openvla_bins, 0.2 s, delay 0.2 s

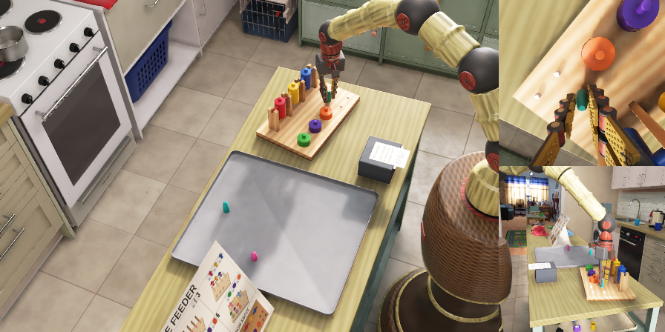R 284 -257 2141, 7 63 78, -98 18 -6, 18. Base. Camera 1580, -7 -63 -77

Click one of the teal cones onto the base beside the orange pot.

130 133 131 128 128 128 18 128 128 128
